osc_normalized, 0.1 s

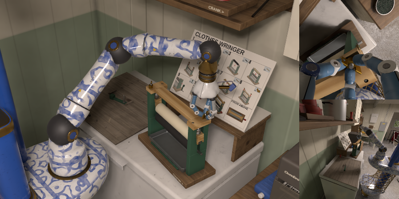R 475 -284 297, 0 1 -100, -96 -29 0, 11, tips 0 -13 144, 18 5 146, -7 6 142. Base. Camera -419 -986 1121, 55 62 -56, 74 -67 -1

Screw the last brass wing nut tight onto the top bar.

[0.005, -0.003, 0.006, 0.000, 0.000, -0.037, 1.00, 0.000, 0.000, 0.000, 0.000, 0.000, 0.000, 0.000, 0.000, 0.000, 0.000, 0.000, 0.000]
